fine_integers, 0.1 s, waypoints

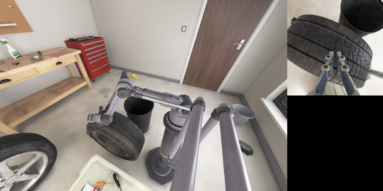R 534 80 688, 14 -53 -84, -89 -44 13, 6. Camera 36 403 1396, 33 -69 -64, -90 -43 0
53418,8004,68794,23019,-13734,5660,571

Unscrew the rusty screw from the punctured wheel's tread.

53540,8173,67691,24815,-10951,6466,43
